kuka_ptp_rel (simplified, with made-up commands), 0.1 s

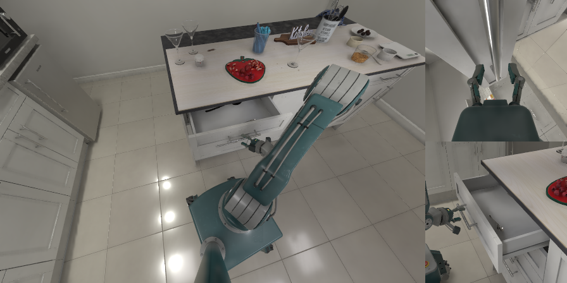R joints 65 44 140 97 67 -82, 317 -207 41, 87 30 -40, -44 8 -89, 42. Base. Camera 3 124 708, 48 -22 -85, -42 -91 0

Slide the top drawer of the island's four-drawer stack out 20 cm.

PTP_REL {A1 3.50, A2 -1.46, A3 0.51, A4 -3.91, A5 -0.17, A6 1.04}
GRIP(70.0)
